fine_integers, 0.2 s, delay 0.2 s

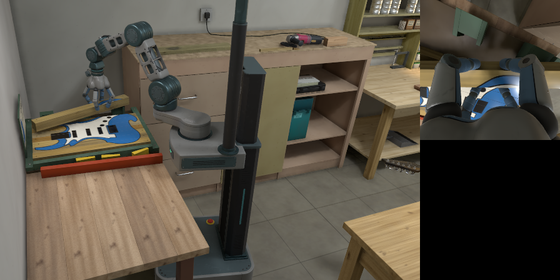R 508 -335 930, 2 1 -100, -99 16 -2, 61, tips 0 -40 156, 40 0 157, 0 40 157, -40 0 157. Base. Camera 286 1529 1770, -17 -86 -49, -99 16 6
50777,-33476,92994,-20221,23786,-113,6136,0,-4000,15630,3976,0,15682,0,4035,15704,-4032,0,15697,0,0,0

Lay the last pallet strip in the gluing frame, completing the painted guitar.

50333,-34824,93015,-15331,26767,-41,4656,0,-1710,14735,176,300,13882,-200,136,13805,-133,300,13797,1,0,0
